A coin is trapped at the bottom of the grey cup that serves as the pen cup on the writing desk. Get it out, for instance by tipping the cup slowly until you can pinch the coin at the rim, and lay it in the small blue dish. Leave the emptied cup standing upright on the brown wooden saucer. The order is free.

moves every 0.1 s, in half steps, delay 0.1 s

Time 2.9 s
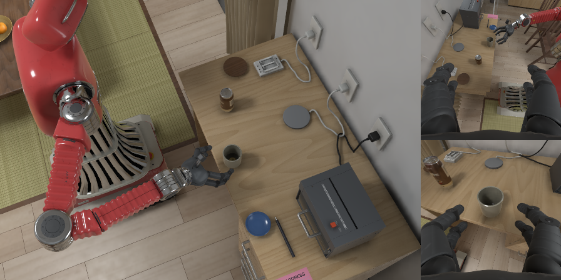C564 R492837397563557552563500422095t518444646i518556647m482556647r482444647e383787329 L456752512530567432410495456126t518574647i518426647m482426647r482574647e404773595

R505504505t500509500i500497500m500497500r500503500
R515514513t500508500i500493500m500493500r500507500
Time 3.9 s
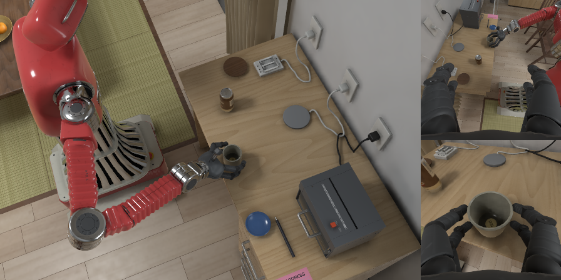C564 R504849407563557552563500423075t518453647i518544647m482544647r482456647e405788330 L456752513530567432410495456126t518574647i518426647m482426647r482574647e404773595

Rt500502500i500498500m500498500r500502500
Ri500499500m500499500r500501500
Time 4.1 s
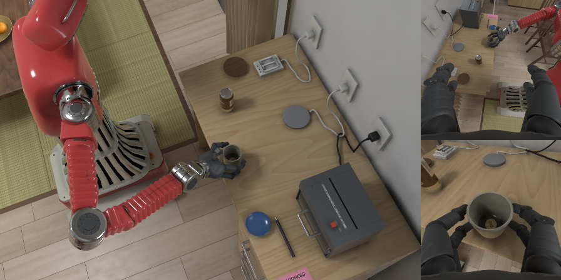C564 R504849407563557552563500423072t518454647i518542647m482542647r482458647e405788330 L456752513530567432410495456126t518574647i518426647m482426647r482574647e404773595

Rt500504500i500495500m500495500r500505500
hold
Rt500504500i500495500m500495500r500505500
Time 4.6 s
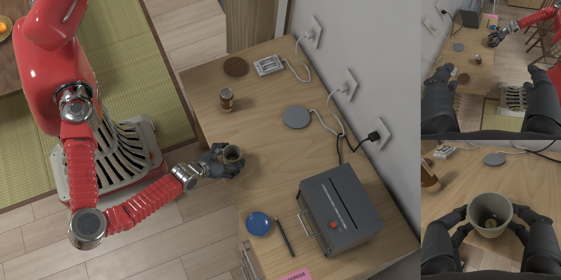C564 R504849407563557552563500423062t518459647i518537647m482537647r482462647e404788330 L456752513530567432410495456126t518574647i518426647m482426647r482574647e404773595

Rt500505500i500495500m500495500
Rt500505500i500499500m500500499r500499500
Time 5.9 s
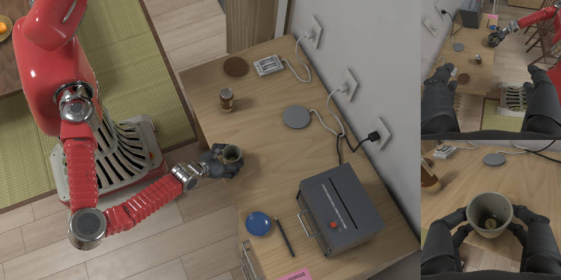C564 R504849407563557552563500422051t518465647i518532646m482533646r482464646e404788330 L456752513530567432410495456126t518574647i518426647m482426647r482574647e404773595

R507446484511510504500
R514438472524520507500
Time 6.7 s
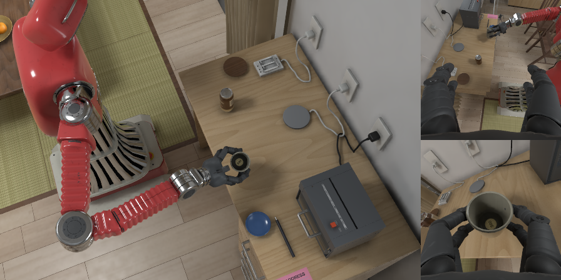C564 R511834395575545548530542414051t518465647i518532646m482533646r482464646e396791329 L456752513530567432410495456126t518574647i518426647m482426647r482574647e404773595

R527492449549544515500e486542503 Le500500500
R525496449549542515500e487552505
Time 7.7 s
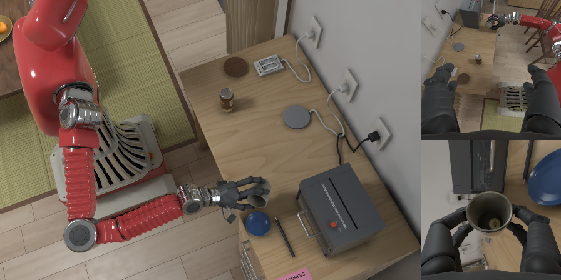C564 R527834366591538516463592488051t519465647i518532646m482533646r482464646e395817334 L455752512530567432410495456126t518574647i518426647m482426647r482574647e404773595

R513514475518516506500e510496500
R505512487507508503500
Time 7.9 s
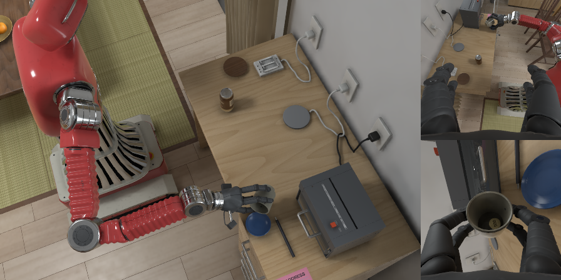C564 R529836363591540513460592501051t519465647i518532646m482533646r482464646e396817334 L456752512530567432410495456126t518574647i518426647m482426647r482574647e404773595

R501508494
hold
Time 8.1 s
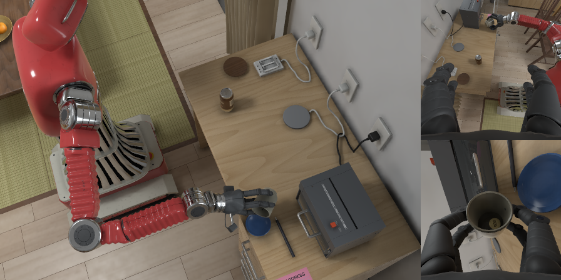C564 R529838361591540511459591503051t519465647i518532646m482533646r482464646e396817334 L456752513530567432410495456126t518574647i518426647m482426647r482574647e404773595

hold
hold
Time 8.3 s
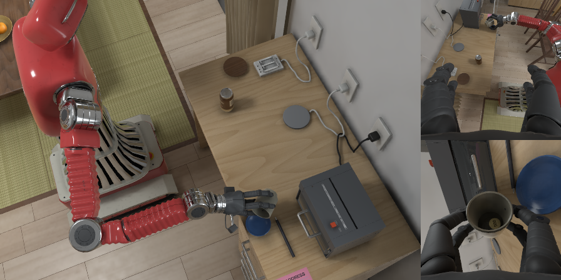C564 R529838361591540511459591503051t519465647i518532646m482533646r482464646e396817334 L456752513530567432410495456126t518574647i518426647m482426647r482574647e404773595

hold
R500496498508502500500
R499498496517506502500
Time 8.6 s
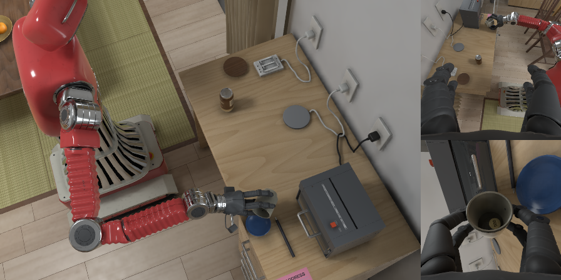C564 R529838361591540512459591505051t519465647i518532646m482533646r482464646e396817334 L456752513530567432410495456126t518574647i518426647m482426647r482574647e404773595

R501504494528514508500e502498500
R501508494538520514500e509480494
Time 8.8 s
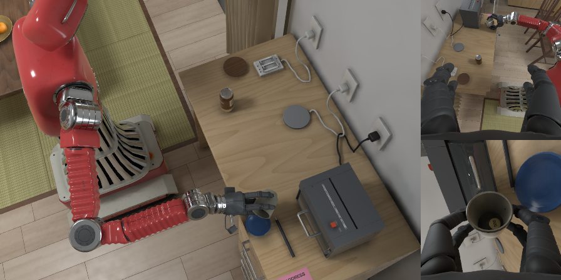C564 R530839361590541512458589515051t519465647i518532646m482533646r482464646e397817334 L456752512530567432410495456126t518574647i518426647m482426647r482574647e404773595

R503508493542522521500e518460490
R504508491544524529500e528450489
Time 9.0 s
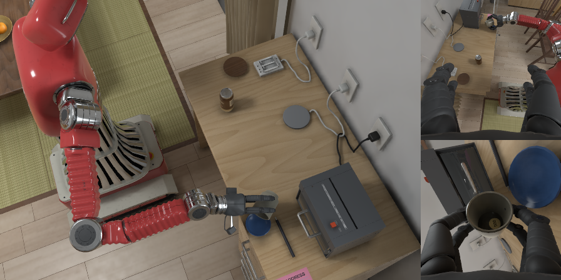C564 R530840360589544511455585528051t519465647i518532646m482533646r482464646e397816333 L456752512530567432410495456126t518574647i518426647m482426647r482574647e404773595

R508504492540526532500e539448493
R508506492537528535500e540448495
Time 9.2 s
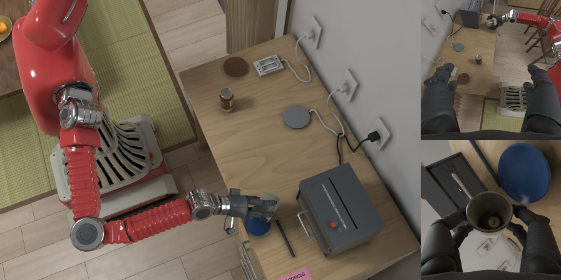C564 R531842359584553511449571548051t519465647i518532646m482533646r482464646e402808332 L455752512530567432410495456126t518574647i518426647m482426647r482574647e404773595

R510504491536530533500e541454499
R510504490537532528500e535458500
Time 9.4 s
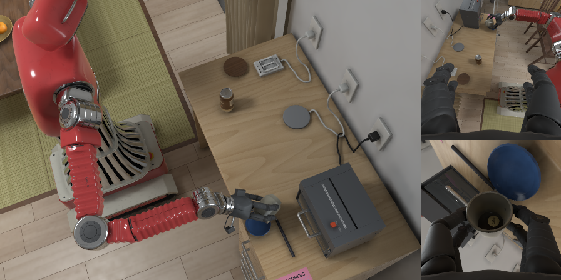C564 R532843358578562510447557563051t519465647i518532646m482533646r482464646e406803332 L456752513530567432410495456126t518574647i518426647m482426647r482574647e404773595

R509504486539534520500
R507506484540536515500
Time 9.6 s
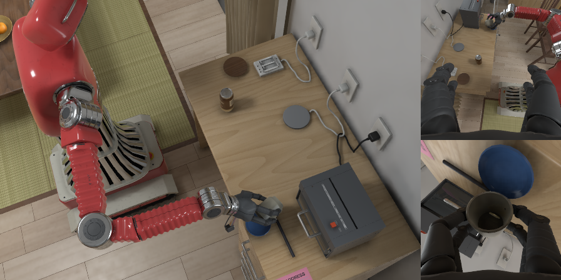C564 R533844357574566510452543576051t519465647i518532646m482533646r482464646e409800332 L456752513530567432410495456126t518574647i518426647m482426647r482574647e404773595

R502502483541536507500
R500498484539534499500
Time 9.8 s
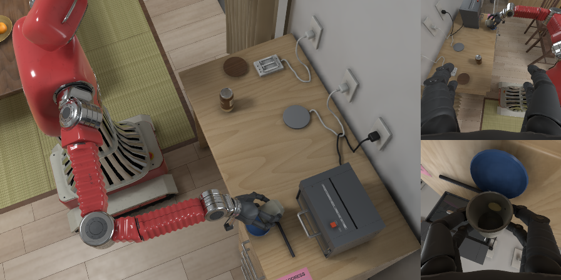C564 R533845355573567510461529587051t519465647i518532646m482533646r482464646e410800332 L456752512530567432410495456126t518574647i518426647m482426647r482574647e404773595

R497496486533528492500
R495496489526520488500
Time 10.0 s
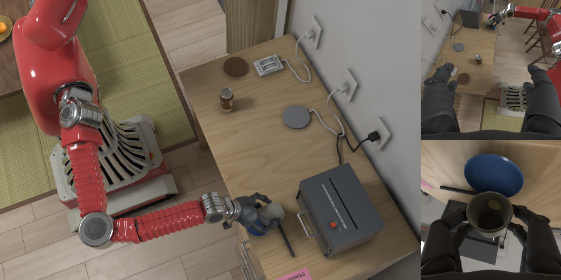C564 R533845354575565510470521593051t519465647i518532646m482533646r482464646e409800332 L456752513530567432410495456126t518574647i518426647m482426647r482574647e404773595

R492496492518514488500e475528500
R493496496514508489500
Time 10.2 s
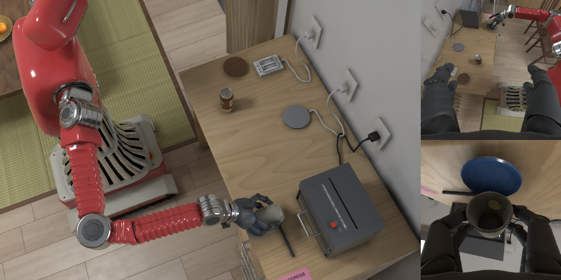C564 R533844353579560510478513597051t519465647i518532646m482533646r482464646e405804331 L456752513530567432410495456126t518574647i518426647m482426647r482574647e404773595

R495496495511506487500
R493500496509504488500
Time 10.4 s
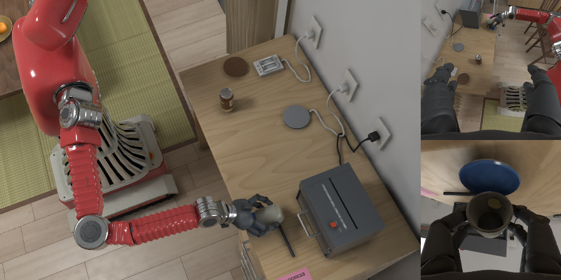C564 R532844352582556511480510598051t519465647i518532646m482533646r482464646e403806332 L456752512530567432410495456126t518574647i518426647m482426647r482574647e404773595

R493498496507504488500
R493498497507504486500
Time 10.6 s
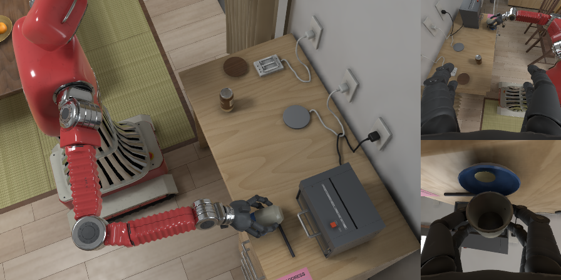C564 R532844352584553511482509598051t519465647i518532646m482533646r482464646e402807332 L456752512530567432410495456126t518574647i518426647m482426647r482574647e404773595

R493500497505502487500
R493500497506500488500
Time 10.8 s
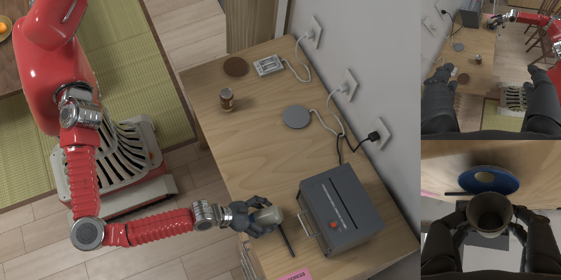C564 R531845352587548511484507598051t519465647i518532646m482533646r482464646e399810332 L456752512530567432410495456126t518574647i518426647m482426647r482574647e404773595

R496498499504500491500
R496498499
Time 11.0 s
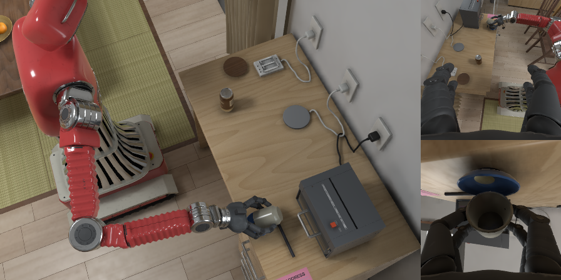C564 R531845352589545512484506598051t519465647i518532646m482533646r482464646e398811332 L456752512530567432410495456126t518574647i518426647m482426647r482574647e404773595

hold
hold
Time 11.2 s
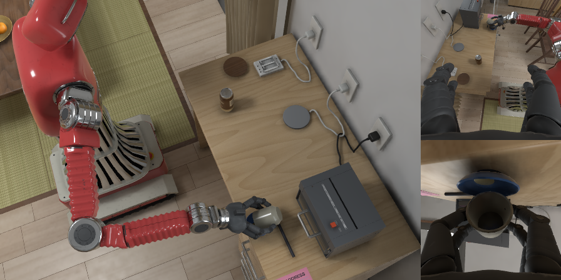C564 R531845352589544512484506599051t519465647i518532646m482533646r482464646e397812332 L456752512530567432410495456126t518574647i518426647m482426647r482574647e404773595

hold
R498480500
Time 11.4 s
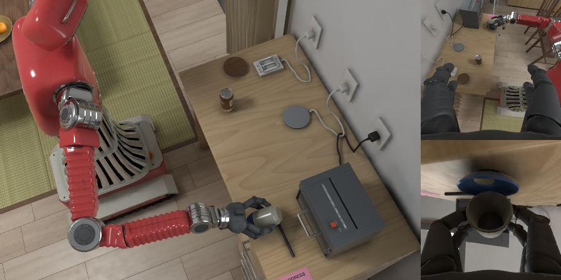C564 R531845352589544512484506599051t519465647i518532646m482533646r482464646e397812332 L456752512530567432410495456126t518574647i518426647m482426647r482574647e404773595

R499458502498498499500
R497426513487492497500
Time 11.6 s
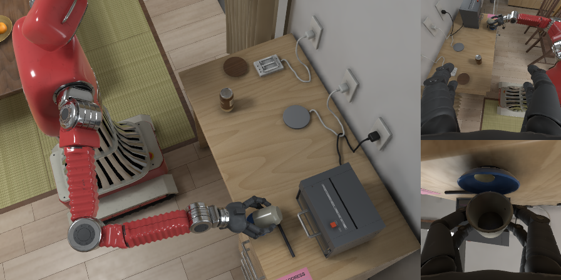C564 R531841352589544512484507598051t519465647i518532646m482533646r482464646e397811332 L456752512530567432410495456126t518574647i518426647m482426647r482574647e404773595

R494404528476486493500
R490400554461478491500e507480496
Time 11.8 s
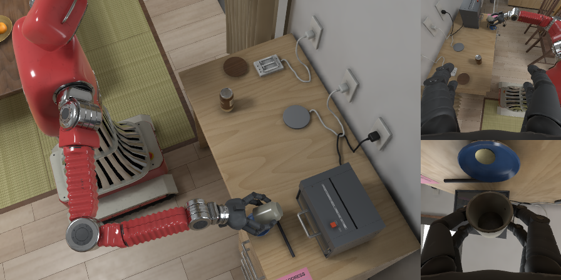C564 R531834353589544512480512597051t519465647i518532646m482533646r482464646e397810332 L456752512530567432410495456126t518574647i518426647m482426647r482574647e404773595

R487414575450470487500e512482497
R485430594443464486500e518480498
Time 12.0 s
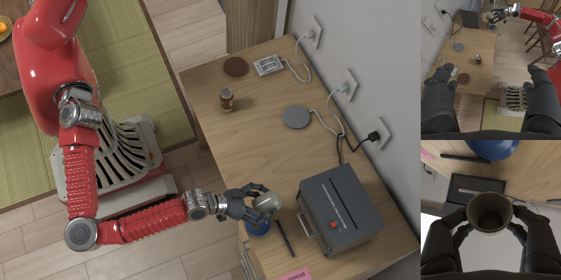C564 R529823362590542514470532590051t519465647i518532646m482533646r482464646e398807331 L456752512530567432410495456126t518574647i518426647m482426647r482574647e404773595

R483444604442462487500e524476498
R482458609441464485500
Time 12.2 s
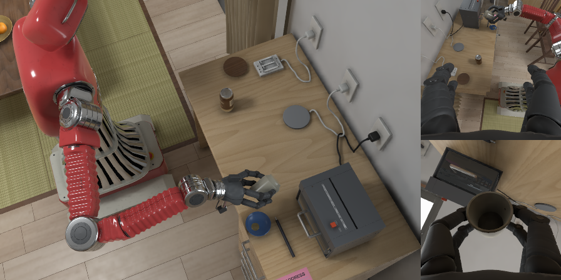C564 R528818370589542517463547580051t519465647i518532646m482533646r482464646e399805331 L456752513530567432410495456126t518574647i518426647m482426647r482574647e404773595

R481466613441464485500
R481476615443464486500
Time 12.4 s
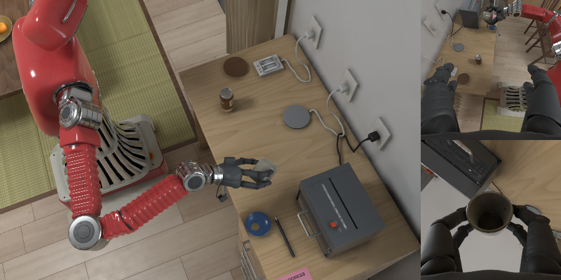C564 R526814384589541520455568558051t519465647i518532646m482533646r482464646e404801331 L456752512530567432410495456126t518574647i518426647m482426647r482574647e404773595

R480478618443462486500
R479484614443464486500
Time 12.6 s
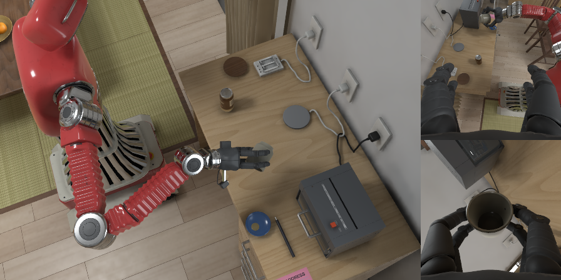C564 R525813394588542522453578542051t519465647i518532646m482533646r482464646e407799331 L456752513530567432410495456126t518574647i518426647m482426647r482574647e404773595

R480486616441464485500
R482492617442464487500
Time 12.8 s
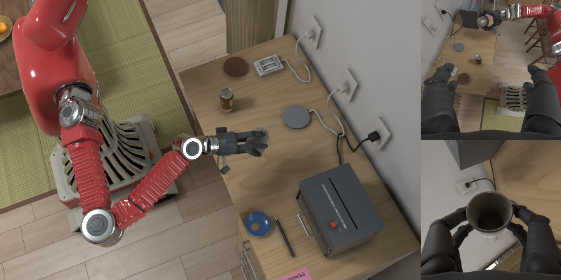C564 R523811409587543525453588512051t519465647i518532646m482533646r482464646e417792333 L456752512530567432410495456126t518574647i518426647m482426647r482574647e404773595

R482492617443464486500
R481494615443464486500
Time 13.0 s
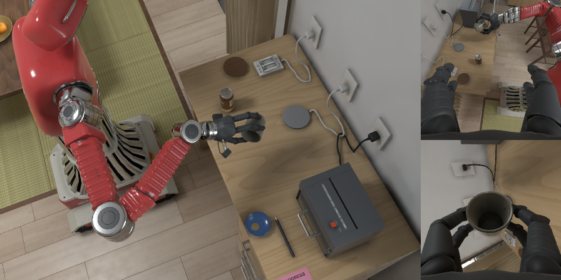C564 R522811421585545527457589487051t519465647i518532646m482533646r482464646e426788337 L456752513530567432410495456126t518574647i518426647m482426647r482574647e404773595

R478498618442462487500e593446556 Le502500500
R480500616443464486500e592440569
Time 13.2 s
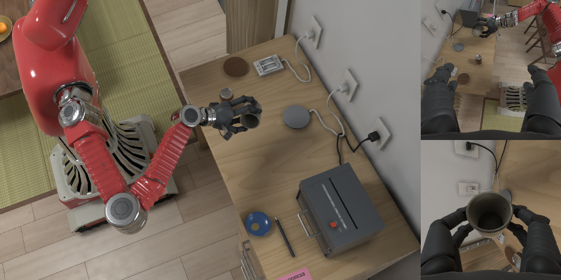C564 R520811431584546528462587469051t519465647i518532646m482533646r482464646e431785339 L456752512530567432410495456126t518574647i518426647m482426647r482574647e404773595

R481498615443464484500e590438580
R479504614443464486500e585438593
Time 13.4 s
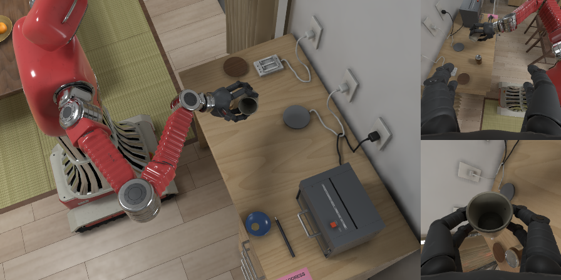C564 R518811446582549529474577442051t519465647i518532646m482533646r482464646e446776350 L456752513530567432410495456126t518574647i518426647m482426647r482574647e404773595

R480506618441462485500
R481510613443464486500
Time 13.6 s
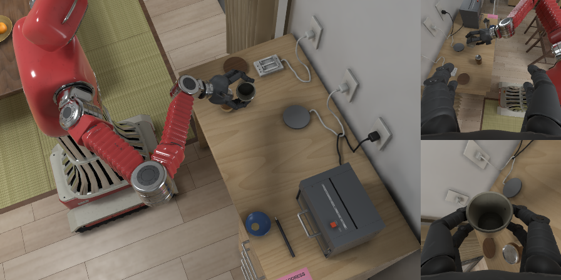C564 R517812455581551529484567428051t519465647i518532646m482533646r482464646e451772356 L456752513530567432410495456126t518574647i518426647m482426647r482574647e404773595

R480510618443464486500
R480516616443464486500e554442635
